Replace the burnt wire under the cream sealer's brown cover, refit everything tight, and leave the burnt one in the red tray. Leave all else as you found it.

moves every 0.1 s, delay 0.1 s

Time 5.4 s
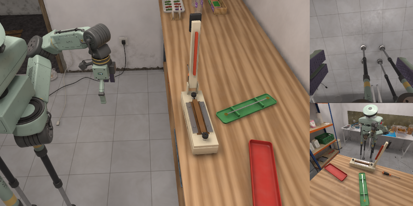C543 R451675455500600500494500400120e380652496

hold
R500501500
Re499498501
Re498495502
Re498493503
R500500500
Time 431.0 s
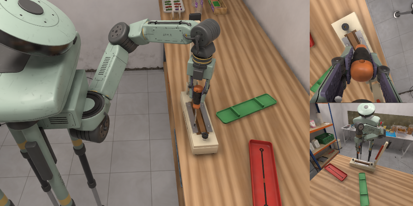C543 R538663435500600500403500526031e469633485

R500499499500444500500e502502500
R500500499500443500500e499497499
R500500499500444500500e499498499
R501500499500444500500e502501500
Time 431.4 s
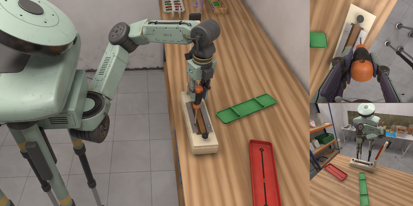C543 R538663435500600500418500443031e469633485

R501500499500444500500e502502500
R501500500500444500500e502502500
R501499500500445500500e500499500
R501499500500444500500e500499500
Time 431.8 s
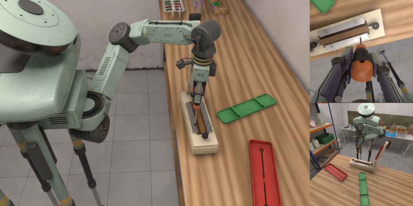C543 R538663434500600500488500401031e470633485

R501500501500443500500e500500500
R501500501500442500500e500502501
R501500501500444499500e499499500
R500500500500445499500e499500500
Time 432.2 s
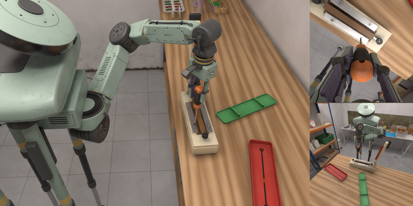C543 R538663435500600500568500427031e470633485

R500499501500444500500e500500500
R500499501499444500500e501502501
R500501501500448500500e499501501
R500505501500466500500
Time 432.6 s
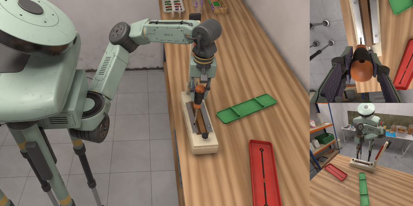C543 R538663435500600500600500502031e470633485

R500508500500492500500
R500506499500522500500
R500502500500545500500e511515505
R501502500500555500500
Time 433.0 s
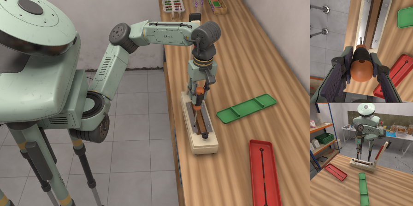C543 R538665435500600500598500517031e471636486

R500502499500558500500e511515503
R500502499500558500500e506508501
R500502499500556500500e501503501
R500502500500556500500e498499500
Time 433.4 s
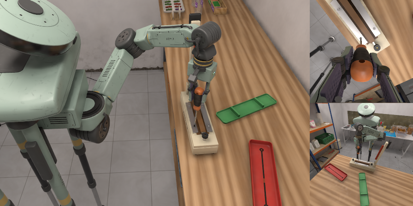C543 R538665434500600500578500438031e475641487

R500502500500557500500e499501501
R500502500500557500500e501503501
R500502500500558499500e499501501
R499502500500558499500e498500501
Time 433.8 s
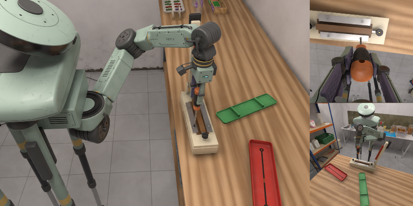C543 R538665434500600500505500400031e475641487

R500502500500557499500e500503501
R500502501500557500500e499501501
R500502501500558500500e498500501
R500502501500558500500e496498501
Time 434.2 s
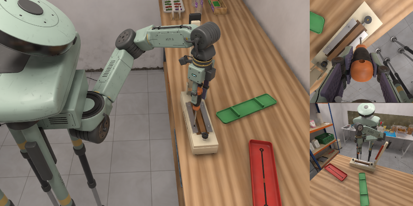C543 R537665435500600500421500439031e475641488

R500502501500558500500e499501501
R501502501500558500500e498500501
R501502501500557500500e498499500
R501502500500557500500e501503501
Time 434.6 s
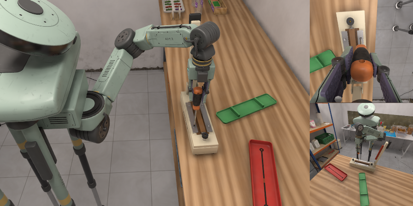C543 R537665435500600500400500510031e474641488

R501502500500558500500e501503501
R501502501500558500500e499500501
R501502501499553500500e502504501
R501502500500534500500
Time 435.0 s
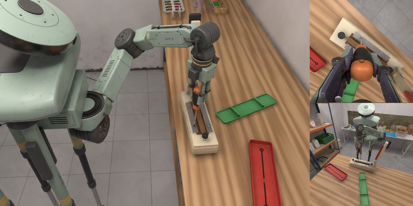C543 R538665435500600500450500587031e474642488

R501502500500513500500
hold
hold
R500498499
